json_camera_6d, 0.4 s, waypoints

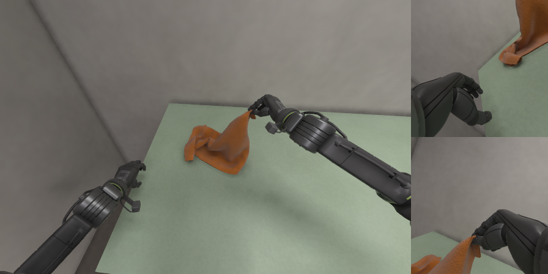R 154 -86 534, -48 10 87, 8 -98 16, 0, tips 13 36 105, 19 43 106, 4 42 106, -11 38 102, -23 40 92. L -233 141 587, 4 35 94, -9 94 -34, 38, tips 12 -14 104, 18 -65 105, 3 -65 105, -10 -65 102, -23 -67 92. Base. Head 6 46. Camera 1383, 0 -70 -72
{"right": {"position": [0.154, -0.086, 0.534], "rotation": [-0.876, -0.143, -0.460, 0.078, -0.984, 0.157], "gripper": 0.000, "thumb": [0.013, 0.036, 0.105], "index": [0.019, 0.043, 0.106], "middle": [0.004, 0.042, 0.106], "ring": [-0.011, 0.038, 0.102], "little": [-0.023, 0.040, 0.092]}, "left": {"position": [-0.233, 0.141, 0.587], "rotation": [0.995, 0.071, -0.069, -0.091, 0.935, -0.343], "gripper": 0.038, "thumb": [0.012, -0.014, 0.104], "index": [0.018, -0.065, 0.105], "middle": [0.003, -0.065, 0.105], "ring": [-0.010, -0.065, 0.102], "little": [-0.023, -0.067, 0.092]}, "base": [0.000, 0.000, 0.000], "head": [0.099, 0.798]}

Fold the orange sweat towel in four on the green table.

{"right": {"position": [0.152, -0.098, 0.509], "rotation": [-0.883, -0.121, -0.453, 0.078, -0.991, 0.113], "gripper": 0.000, "thumb": [0.018, 0.073, 0.080], "index": [0.015, 0.019, 0.093], "middle": [0.004, 0.030, 0.099], "ring": [-0.011, 0.038, 0.102], "little": [-0.023, 0.040, 0.092]}, "left": {"position": [-0.233, 0.141, 0.587], "rotation": [0.995, 0.071, -0.068, -0.091, 0.935, -0.342], "gripper": 0.038, "thumb": [0.013, -0.014, 0.104], "index": [0.018, -0.065, 0.105], "middle": [0.003, -0.065, 0.105], "ring": [-0.010, -0.065, 0.102], "little": [-0.023, -0.067, 0.092]}, "base": [0.000, 0.000, 0.000], "head": [0.101, 0.798]}
